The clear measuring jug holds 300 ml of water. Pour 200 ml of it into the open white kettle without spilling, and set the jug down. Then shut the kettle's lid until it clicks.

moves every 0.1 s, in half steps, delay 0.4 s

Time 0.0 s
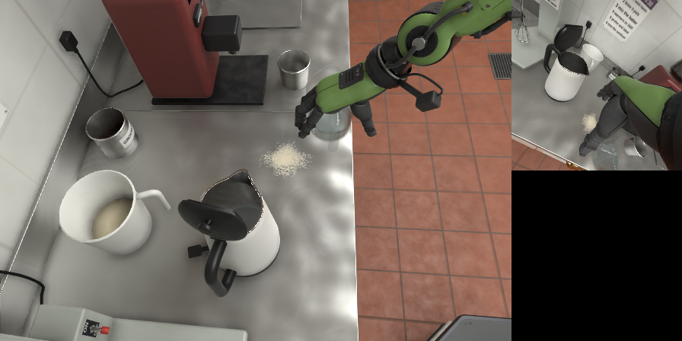C560 R519638347500600500400500510096t515488623i521606624m504606625r487607622e592536339

hold
R500506500
R500518500e500518500
R499536498e500536500
R500550500e498548499
R498552501e495548497
R498550501e495548497
R499542498e500544500
R500528500e505534503
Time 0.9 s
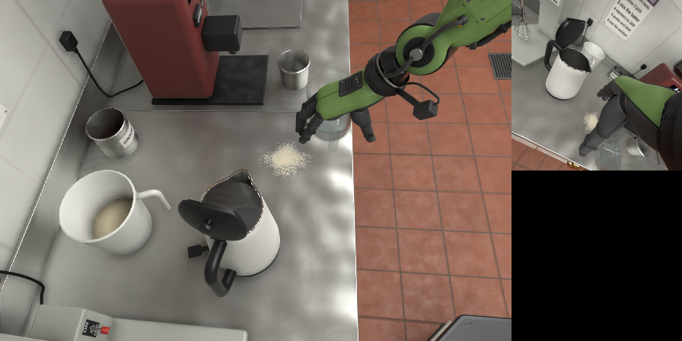C560 R519645347500600500400500510096t515488623i521606624m504606625r487607622e592542339

hold
hold
R501498498
hold
hold
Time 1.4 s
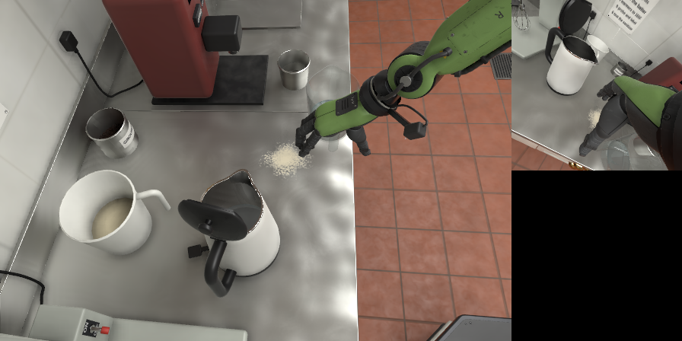C560 R519654347500600500400500510096t515488623i521606624m504606625r487607622e592552339

R511500507495506504500
R522500518490514509500
R537500526484524515500
R549500531479532521500
R557502531473542527500
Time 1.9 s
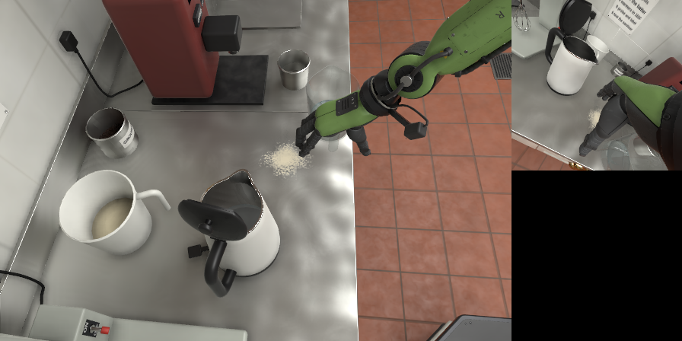C560 R520654347499600499401499511096t515488623i521606624m504606625r487607622e593552340

R561506527470548530500
R561512521468550533500
R558516518468550533500
R555522517470554530500
R554532519473556527500
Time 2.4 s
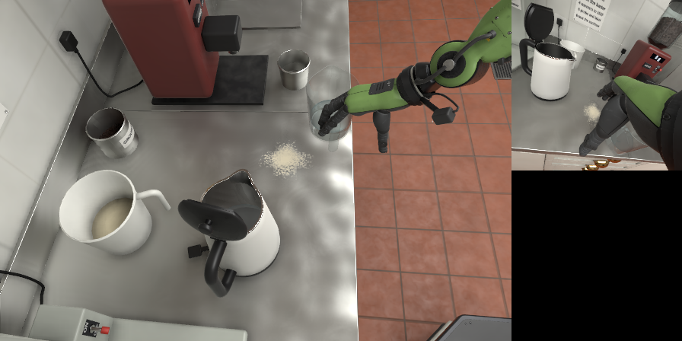C560 R532654354475595482412485545096t515488623i521606624m504606625r487607622e617561358

R553542523477556522500
R550552527483556513500
R541562540491556505500
R529570554496556495500
R514576565501552483500
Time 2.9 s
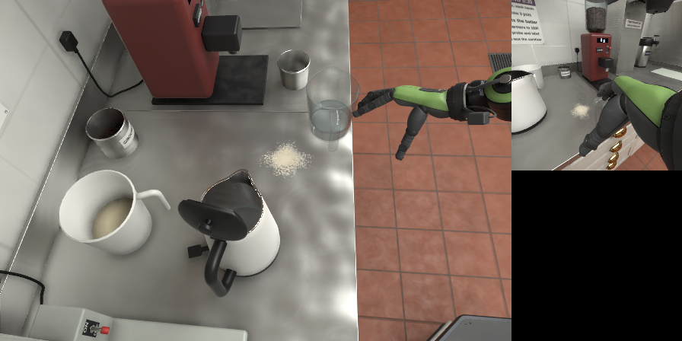C560 R545661360441578482451482585096t515488623i521606624m504606625r487607622e649595366

R495574573505544467500
R482566570504534457500
R477556555498520453500
R480542537495510457500
R488528522494502468500
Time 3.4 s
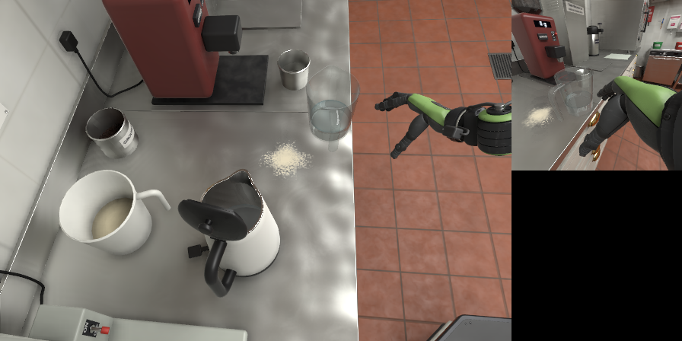C560 R551682377450586511497486599096t515488623i521606624m504606625r487607622e653638348

R495514512496500480500
R499504504
R501500502
hold
hold
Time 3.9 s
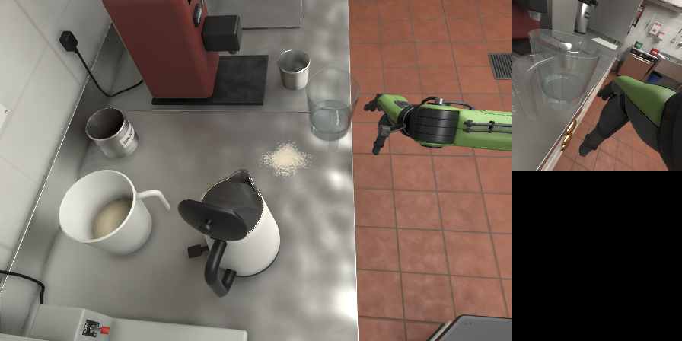C560 R548691384477597509500491600096t515488623i521606624m504606625r487607622e633649338

hold
R488500502499498502500
R473500502500494506500
R463502501500490508500
R461502502500488508500
R458500500500486506500
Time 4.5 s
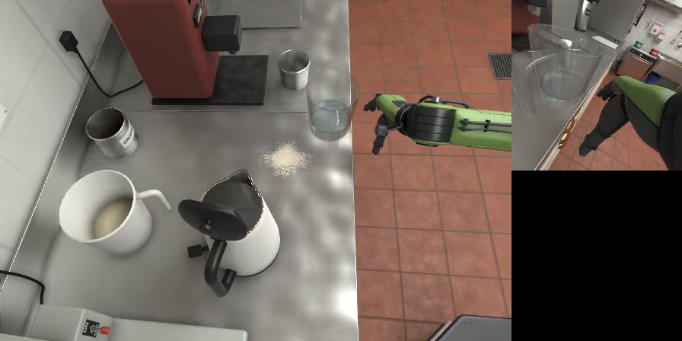C560 R548691384477597509500491600096t515488623i521606624m504606625r487607622e632649338

R458500498502486506500
R458500498502484506500
R458500500503484503500
R463498503503486503500
R470490505506488505500i502500500
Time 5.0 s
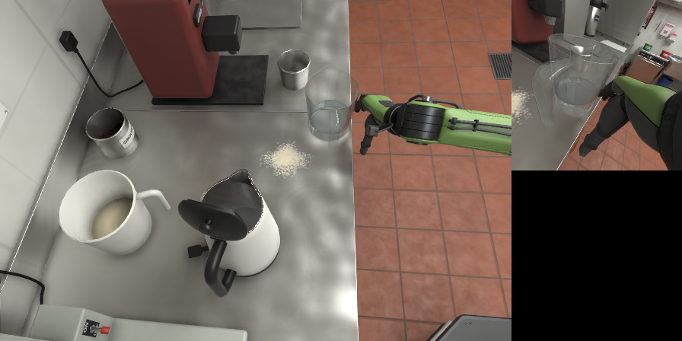C560 R538692384471595506490491599096t515488623i520606624m504606625r487607622e626649336

R490474509507494504500i502500500
R510456514508500500500
R518436519511504495500
R513422523512504490500i499500500
R504408520513500488500
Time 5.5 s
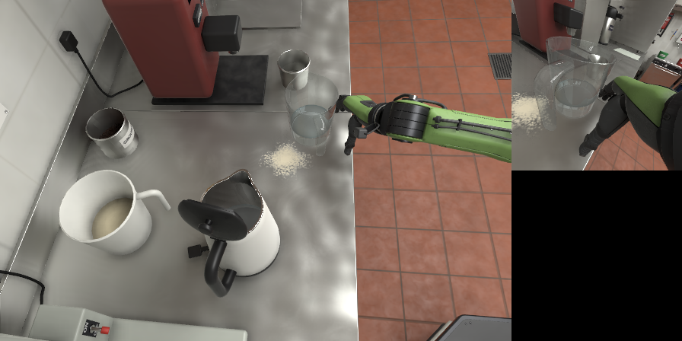C560 R528689385466594506478486597096t515488623i521606624m504606625r487607622e621648335

R495400510514496490500
R480400496515488493500
R464404484515480495500
R443422478515472500500
R423440475516464504500
